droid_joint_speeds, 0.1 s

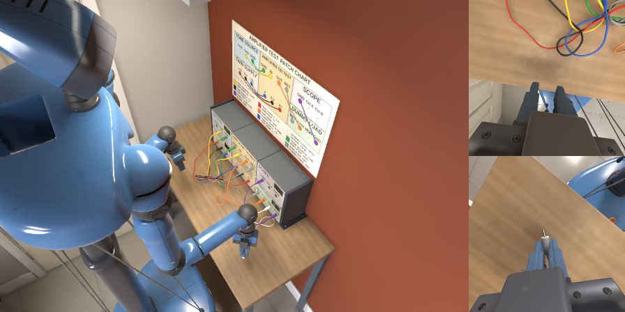R joints -4 -6 103 -10 -105 134, 362 -234 67, -15 -17 -97, -74 67 -1, 11. L joints 12 -22 132 2 -102 -12, 314 260 152, 14 0 -99, 0 -100 0, 27. Torso joints 827. Base. Camera 20 -718 1318, 35 57 -74, 85 -52 0

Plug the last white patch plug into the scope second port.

[-0.24, 0.08, 0.17, -0.16, -0.08, -0.96, 1.00, 0.00, 0.00, 0.00, 0.00, 0.00, 0.00, 0.72, 0.000, 0.000, 0.000, 0.00]
